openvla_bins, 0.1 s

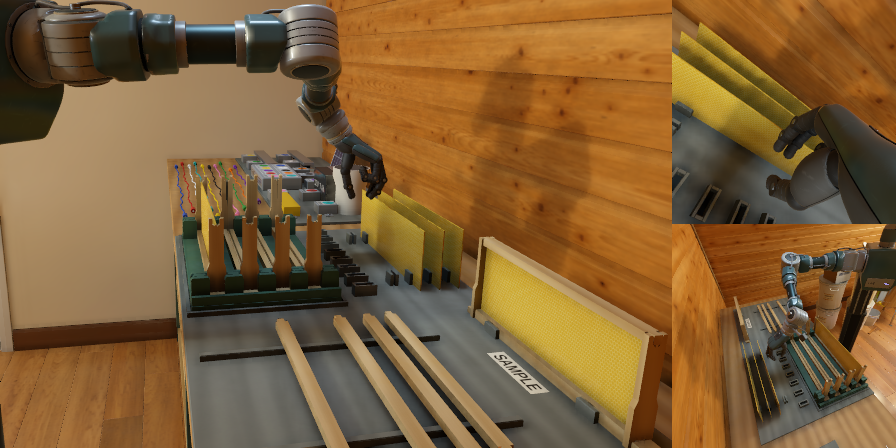R 56 -69 1416, -2 97 26, 97 -5 26, 26, tips 15 26 124, 23 67 125, 7 67 125, -10 40 66, -21 39 59. Base. Camera 1323, 3 -97 -25

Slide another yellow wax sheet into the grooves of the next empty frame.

140 130 132 128 127 129 71 128 128 128 128 128 128 128 128 128 128 128 128 128 128 128 128 128 128
